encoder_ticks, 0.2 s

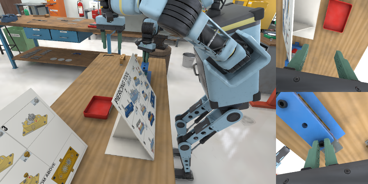R joints 113 33 -86 115 -89 93 -160, 423 -106 975, 0 1 -100, 88 -47 0, 12. L joints 147 31 -110 75 -62 96 -49, 560 220 1161, -1 0 -100, 100 1 -1, 57. Torso joints 432. Base. Camera 372 885 1380, 7 -83 -56, -99 -12 5
3330,2422,1071,3358,1032,3109,229,12,3720,2397,800,2897,1341,3144,1488,57,432,0,0,2048

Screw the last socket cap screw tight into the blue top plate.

3338,2422,1063,3360,1034,3103,543,0,3720,2397,800,2897,1341,3144,1488,57,432,0,0,2048
